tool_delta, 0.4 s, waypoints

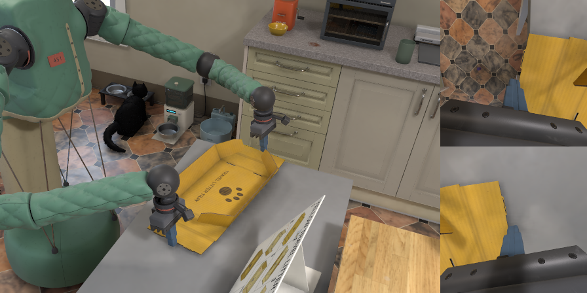R -76 997 962, 13 99 -8, -48 -1 -88, 0. L 225 999 1454, 13 99 -7, -56 1 -83, 0. Camera 1010, 3 57 82, 100 -6 0

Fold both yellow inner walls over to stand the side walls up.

R497496491504531507500 L498505490497531493501
